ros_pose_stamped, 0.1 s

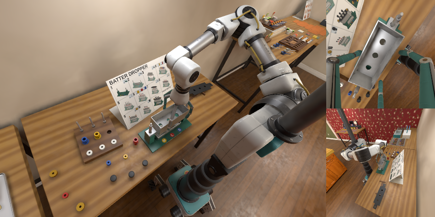R 299 89 1018, -1 -1 -100, -99 -14 2, 127, tips 0 -70 199, 61 35 200, -61 35 199. Base. Camera 0 430 1627, 48 -41 -78, -51 -85 13
pose: {position: {x: 0.2988, y: 0.0892, z: 1.0180}, orientation: {x: 0.754, y: -0.656, z: -0.001, w: 0.010}}
gripper: {position: 0.1274}
thumb: {thumb_x: 0.0000, thumb_y: -0.0702, thumb_z: 0.1994}
index: {index_x: 0.0606, index_y: 0.0350, index_z: 0.1997}
middle: {middle_x: -0.0607, middle_y: 0.0352, middle_z: 0.1992}
base: {forward: 0.0000, left: 0.0000, turn_left: 0.000}

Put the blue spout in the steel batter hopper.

pose: {position: {x: 0.2987, y: 0.0890, z: 1.0414}, orientation: {x: 0.754, y: -0.656, z: -0.001, w: 0.010}}
gripper: {position: 0.1278}
thumb: {thumb_x: 0.0000, thumb_y: -0.0698, thumb_z: 0.1995}
index: {index_x: 0.0612, index_y: 0.0357, index_z: 0.1994}
middle: {middle_x: -0.0615, middle_y: 0.0356, middle_z: 0.1996}
